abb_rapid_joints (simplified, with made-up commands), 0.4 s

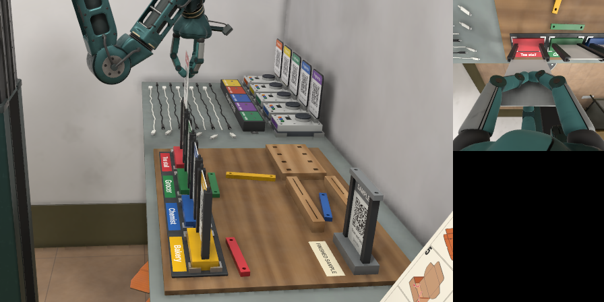R joints -15 7 135 30 -112 156, 354 132 273, -7 0 -100, -51 -86 4, 0, tips 0 -7 151, 6 3 151, -8 5 153. Torso joints 820. Base. Camera 202 -1348 633, 16 92 -36, 99 -16 5
MoveAbsJ [-15.5,7.0,135.2,29.7,-111.8,156.4], v10, fine, tool0;
g_MoveTo 0.0;
Set_thumb [0.0,-6.7,151.3];
Set_index [5.9,3.4,151.4];
Set_middle [-8.4,4.8,152.6];
Set_torso [820.4];
Set_base [0.0,0.0,0.0];

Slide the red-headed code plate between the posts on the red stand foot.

MoveAbsJ [-15.5,6.2,134.6,29.4,-110.6,155.7], v20, fine, tool0;
g_MoveTo 8.0;
Set_thumb [0.0,7.5,142.9];
Set_index [-12.6,-7.5,138.0];
Set_middle [13.3,-7.4,137.4];
